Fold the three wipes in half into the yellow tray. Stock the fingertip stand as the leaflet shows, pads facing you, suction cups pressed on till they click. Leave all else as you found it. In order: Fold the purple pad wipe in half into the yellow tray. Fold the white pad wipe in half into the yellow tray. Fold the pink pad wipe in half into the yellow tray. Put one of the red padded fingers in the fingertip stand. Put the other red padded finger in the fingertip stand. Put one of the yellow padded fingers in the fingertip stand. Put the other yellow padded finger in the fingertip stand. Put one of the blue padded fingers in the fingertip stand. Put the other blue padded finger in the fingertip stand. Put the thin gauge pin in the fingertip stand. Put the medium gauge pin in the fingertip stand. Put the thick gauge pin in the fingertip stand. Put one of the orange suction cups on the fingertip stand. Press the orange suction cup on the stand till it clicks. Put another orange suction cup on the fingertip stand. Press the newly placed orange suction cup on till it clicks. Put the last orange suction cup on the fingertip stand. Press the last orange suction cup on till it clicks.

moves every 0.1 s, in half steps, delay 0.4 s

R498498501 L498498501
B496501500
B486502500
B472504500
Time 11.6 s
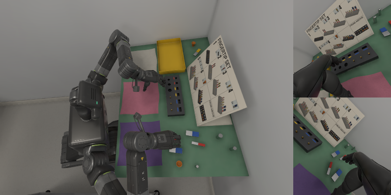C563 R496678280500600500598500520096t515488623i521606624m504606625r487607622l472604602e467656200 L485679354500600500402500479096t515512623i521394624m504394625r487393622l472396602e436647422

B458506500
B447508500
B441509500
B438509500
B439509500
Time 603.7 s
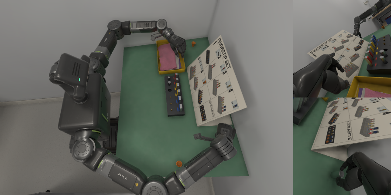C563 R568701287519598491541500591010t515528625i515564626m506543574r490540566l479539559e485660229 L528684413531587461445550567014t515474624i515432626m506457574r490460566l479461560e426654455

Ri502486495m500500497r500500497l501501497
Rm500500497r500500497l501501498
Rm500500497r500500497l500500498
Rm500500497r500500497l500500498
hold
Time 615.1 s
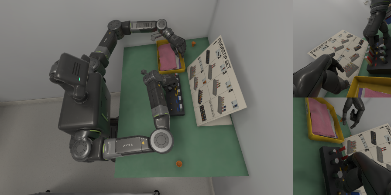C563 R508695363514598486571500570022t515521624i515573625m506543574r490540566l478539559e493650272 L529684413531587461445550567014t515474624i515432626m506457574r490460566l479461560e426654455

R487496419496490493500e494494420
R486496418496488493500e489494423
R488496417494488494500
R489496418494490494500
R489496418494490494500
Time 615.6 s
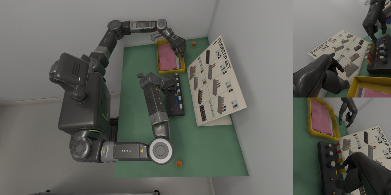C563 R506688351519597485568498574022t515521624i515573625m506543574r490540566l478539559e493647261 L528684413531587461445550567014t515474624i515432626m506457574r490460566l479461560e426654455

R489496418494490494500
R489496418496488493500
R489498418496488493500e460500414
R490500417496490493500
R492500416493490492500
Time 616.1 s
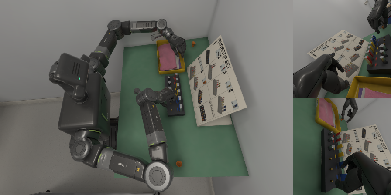C563 R504687331526595483561498580022t515521624i515573625m506543574r490540566l478539559e489646242 L528684413531587461445550567014t515474624i515432626m506457574r490460566l479461560e426654455

R493502418493488492500
R495502417493488492500
R497504418496488493500
R497504418495488491500
R498506419495488491500
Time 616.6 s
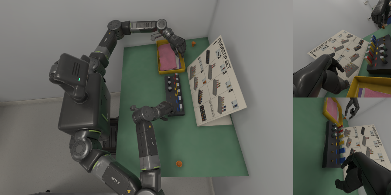C563 R502687312534592482553497585022t515521624i515573625m506543574r490540566l478539559e480647221 L528684413531587461445550567014t515474624i515432626m506457574r490460566l479461560e426654455

R500508418493488492500
R500508418494488494500
R501508420496488493500
R502510422496490493500
R503512426496492493500
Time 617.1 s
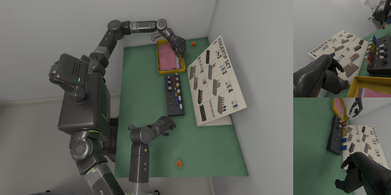C563 R502688292542589482543498590022t515521624i515573625m506543574r490540566l478539559e462651201 L528684413531587461445550567014t515474624i515432626m506457574r490460566l479461560e426654455

R504514432497494495500
R506516440498496497500
R508518447
R507518454
R508516458
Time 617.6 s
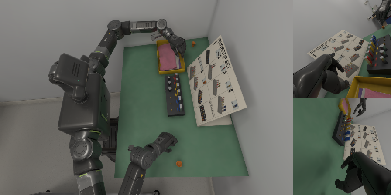C563 R503691274549586482535499594022t515521624i515573625m506543574r490540566l478539559e440654189 L528684413531587461445550567014t515474624i515432626m506457574r490460566l479461560e426654455

R507514465500498500500
R506512471
R505510476500500500500
R501508483
R501504490
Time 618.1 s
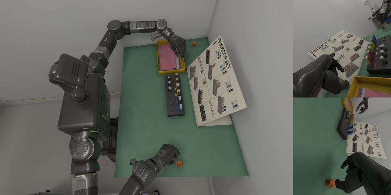C563 R506695261550585483533500594022t515521624i515573625m506543574r490540566l478539559e427654185 L528684413531587461445550567014t515474624i515432626m506457574r490460566l479461560e426654455

hold
R499498498
hold
hold
hold
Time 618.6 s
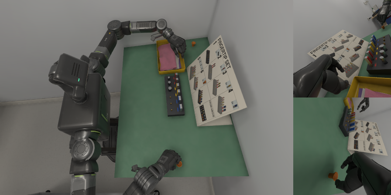C563 R507698256550585483533500595022t515521624i515573625m506543574r490540566l478539559e423654185 L528684413531587461445550567014t515474624i515432626m506457574r490460566l479461560e426654455

hold
R501500502
hold
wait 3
R497502499
R499506498
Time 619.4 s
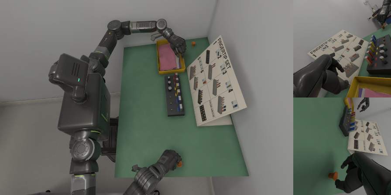C563 R507698256550585483533500595022t515521624i515573625m506543574r490540566l478539559e423654185 L528684413531587461445550567014t515474624i515432626m506457574r490460566l479461560e426654455

R500510500
R502512499
R502512499
R501512497
R500512500
R500512500
R502510499
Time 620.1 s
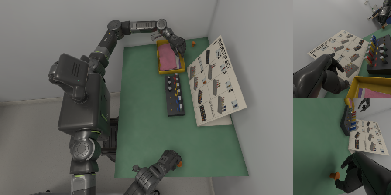C563 R507700256550585483533500595022t515521624i515573625m506543574r490540566l478539559e423654185 L528684413531587461445550567014t515474624i515432626m506457574r490460566l479461560e426654455

R502510499
R503510498500498500500
R503510498
R505510497
R505510497
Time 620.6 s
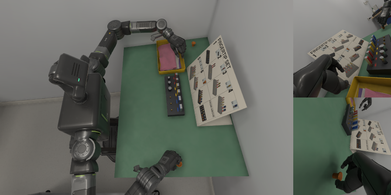C563 R508704256550585483533500595022t515521624i515573625m506543574r490540566l478539559e424655185 L528684413531587461445550567014t515474624i515432626m506457574r490460566l479461560e426654455

R507508496
R507506496
R508506498
R508506498
R505504497
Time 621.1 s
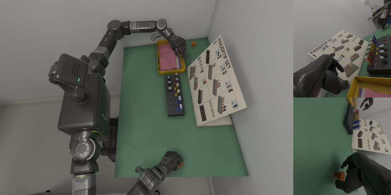C563 R509706255550585483532500595022t515521624i515573625m506543574r490540566l478539559e425655185 L528684413531587461445550567014t515474624i515432626m506457574r490460566l479461560e426654455

R503502498
hold
R500500500
hold
hold
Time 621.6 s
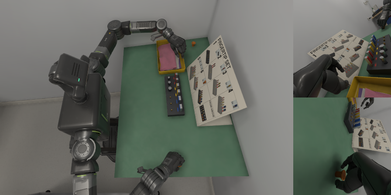C563 R511708255550585483532500595022t515521624i515573625m506543574r490540566l478539559e426655185 L528684413531587461445550567014t515474624i515432626m506457574r490460566l479461560e426654455

hold
Rt500504500i500497500
Rt500505500i500496500
Rt500505500i500496500
Rt500504500i500496500
Rt500504500i500496500
R499500498t500504500i500496500
Rt500504500i500496500
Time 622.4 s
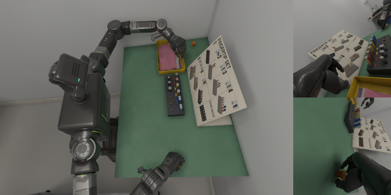C563 R511708255550585483532500595017t515524624i515570625m506543574r490540566l478539559e427656185 L528684413531587461445550567014t515474624i515432626m506457574r490460566l479461560e426654455

Rt500504500i500495500
Rt500504500i500495500
Rt500502500i500495500
Rt501504499i501496499
Rt501510497i502491497m500500497r500501498l501500498
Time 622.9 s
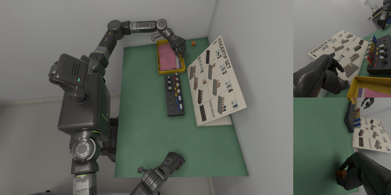C563 R511709255550585483532500595008t515530624i515565625m506543574r490540566l478539559e427656185 L528684413531587461445550567014t515474624i515432626m506457574r490460566l479461560e426654455

Rt501515495i502487495r500500497
Rm500500497r500500497l501500497
Rm500500497r500500497
Rt502512497i502489497m500500497r500500497l501500498
Rm500500497r500500497l500500498
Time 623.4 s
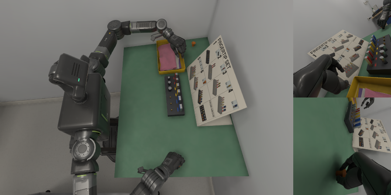C563 R511709255550585483532500595004t515533624i516561625m506543574r490540565l479539559e426656185 L528684413531587461445550567014t515474624i515432626m506457574r490460566l479461560e426654455

Rt502512496m500500497r500500497l500500498
Ri502489496m500500497l500500498
Rt502512496m500500497r500501498l500501498
Ri501488496m500500497r500501498
Rt502513496l500501499
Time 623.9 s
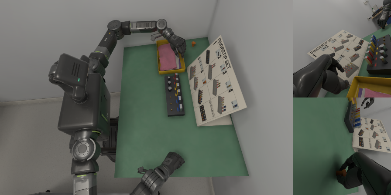C563 R511709255550585483532500595002t515535624i516560625m507544569r490540560l479539555e426656185 L528684413531587461445550567014t515474624i515432626m506457574r490460566l479461560e426654455

Rm500501498r500501499l500501499
Ri502488496
hold
Rr499501499l500501499
hold
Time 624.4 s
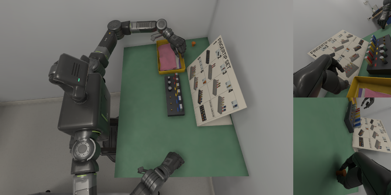C563 R511709255550585483532500595002t515535624i516559625m507544564r490541557l479540552e426656185 L528684413531587461445550567014t515474624i515432626m506457574r490460566l479461560e426654455

hold
R498482501
R498464501
R498448504
R497446514
R496452533
R495466554502500499500
R494478569e556492511
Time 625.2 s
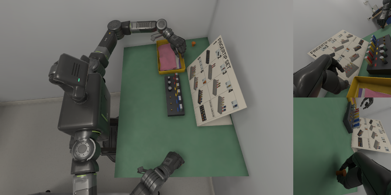C563 R511706255550585483532500595002t515535624i516559625m507545563r490542556l478542551e426655185 L528684413531587461445550567014t515474624i515432626m506457574r490460566l479461560e426654455

R493486574502500499500e561494517
R493486574e565494519
R491490575503500498500e565500524
R493490574e570500528
R493490574e573498533
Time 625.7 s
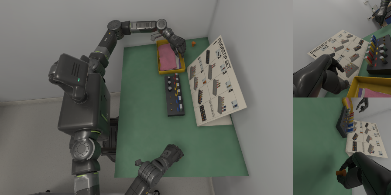C563 R510696264551585484532499595002t515535624i516559625m507545563r490542556l478542551e433655187 L528684413531587461445550567014t515474624i515432626m506457574r490460566l479461560e426654455

R493488574501500497500
R493486574502500496500
R490490573
R492490572503500498500
R492490572
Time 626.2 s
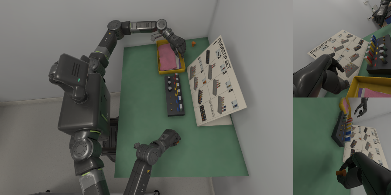C563 R509694282551584485532498595002t515535624i516559625m507545563r490542556l478542551e450654193 L528685413531587461445550567014t515474624i515432626m506457574r490460566l479461560e426655455

R494492571t503513496r500501500e567494562
R495492573502500499500e566492568
R495496573e561494571
R496498572503500498500
R498500571
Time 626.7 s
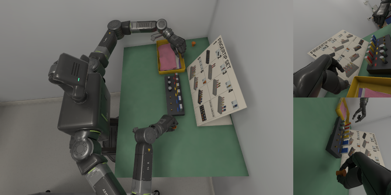C563 R508692300553584486532495595002t515535624i516559625m507545563r490542556l478542551e467654205 L529684413531587461445550567014t515474624i515432626m506457574r490460566l479461560e426654455

R498500567
R497500562
R498502555501500497500
R499504549
R500508542
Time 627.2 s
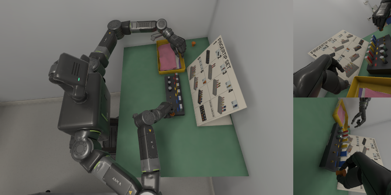C563 R507691318553584487532494594002t516535624i516559625m507545563r490543556l478542551e481653222 L528684413532587461445550567014t515474624i515432626m506457574r490460566l479461560e426654455

R498512536e516504539
R499516529e512504532
R498514524502498499500
R499514517
R498510513
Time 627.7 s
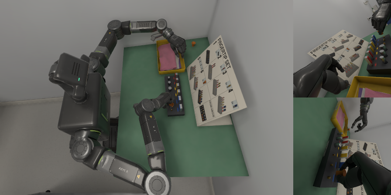C563 R507693332554583487532493594002t516535624i516559625m507545563r490543556l478542551e488655237 L528684413531587461445550567014t515474624i515432626m506457574r490460566l479461560e426654455

R499506505
hold
hold
hold
hold
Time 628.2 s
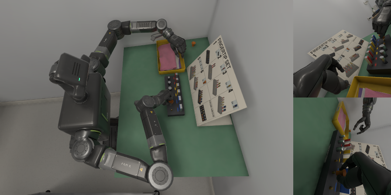C563 R507696338554583488532493595002t516535624i516559625m507545563r490543556l478542551e490657243 L528684413531587461445550567014t515474624i515432626m506457574r490460566l479461560e426654455

hold
hold
R498496497
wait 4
R498500497
R498502497
R498506497
R499506498
R499504498
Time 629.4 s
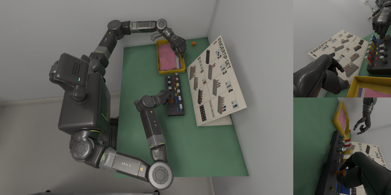C563 R507697338555583488531493595002t516535624i516559625m507545563r490543556l478542551e490657243 L528684413531587461445550567014t515474624i515432626m506457574r490460566l479461560e426654455

R499502498
R498502497
R498502497
R498502497
R499502498
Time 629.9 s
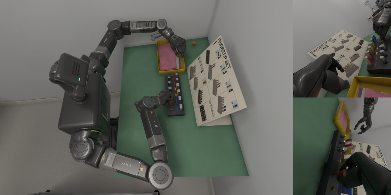C563 R507698338555583488531493595002t516535624i516559625m507545563r490543556l478542551e490658243 L528684413531587461445550567014t515474624i515432626m506457574r490460566l479461560e426654455

R499504498
hold
R499504498
R499504498
R499504498
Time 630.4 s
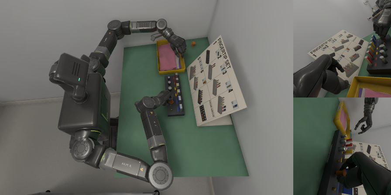C563 R507699338555583488531492595002t515535624i516559625m507545563r490543556l478542551e490658243 L528684413531587461445550567014t515474624i515432626m506457574r490460566l479461560e426654455

hold
R496502498
hold
R499502498
R499502498
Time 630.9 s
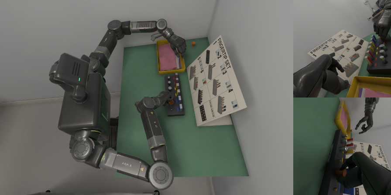C563 R507700338554583488532493595003t516534624i516560625m507545563r490543556l478542551e490659243 L529684413531587461445550567014t515474624i515432626m506457574r490460566l479461560e426654455

R499504498
hold
hold
R499498498
hold
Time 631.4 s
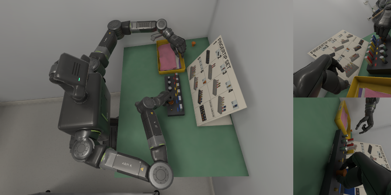C563 R507701338555583488531493595003t516534624i515561625m507545563r490543556l478542551e490660243 L528684413531587461445550567014t515474624i515432626m506457574r490460566l479461560e426654455

hold
hold
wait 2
Rt503517494i503482493
R498498497t503520493i504479492
Rt503520492
